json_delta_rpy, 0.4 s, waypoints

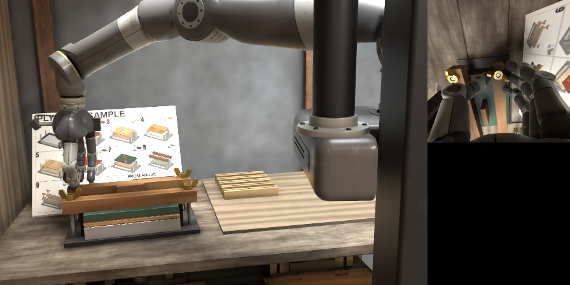R 437 688 951, 3 5 -100, 99 12 4, 36, tips 0 -28 176, 30 21 177, 0 32 180, -30 21 177. Base. Camera -628 272 1265, 98 6 -21, 6 -100 -3

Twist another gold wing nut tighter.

{"arm": {"position": {"x": -1.2, "y": 5.2, "z": 0.8}, "rotation": {"roll": -0.2, "pitch": -1.2, "yaw": 15.8}, "grip": 0.08, "thumb": {"thumb_x": 0.0, "thumb_y": 12.2, "thumb_z": -4.1}, "index": {"index_x": 0.0, "index_y": -2.9, "index_z": -1.0}, "middle": {"middle_x": 0.0, "middle_y": -11.8, "middle_z": -3.0}, "ring": {"ring_x": 0.0, "ring_y": -2.8, "ring_z": -1.3}}, "base": {"forward": 0.0, "left": 0.0, "turn_left": 0.1}}
